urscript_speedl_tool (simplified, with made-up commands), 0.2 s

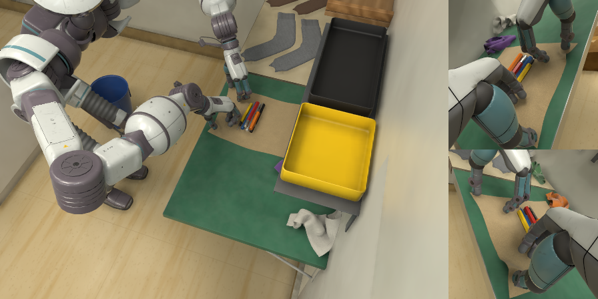R -23 1094 866, 5 100 2, 92 -5 39, 36, tips 21 30 153, 30 86 154, 6 86 154. L 33 1092 1024, 3 100 -5, -48 6 88, 62, tips 21 -17 153, 30 -99 154, 6 -99 155. Base. Camera 1918, -1 83 56, 100 1 0

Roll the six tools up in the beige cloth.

right: speedl(in_tool([0.000, 0.000, 0.004, 0.00, 0.00, 0.00]), a=5)
right: rq_move(138)
right: set_thumb([0.000, -0.034, 0.000])
right: set_index([0.000, 0.036, 0.000])
right: set_middle([0.000, 0.036, 0.000])
left: speedl(in_tool([0.000, 0.000, 0.000, 0.00, 0.00, 0.00]), a=5)
left: rq_move(122)
left: set_thumb([0.000, 0.000, 0.000])
left: set_index([0.000, 0.000, 0.000])
left: set_middle([0.000, 0.000, 0.000])
set_base([0.000, 0.000, 0.00])
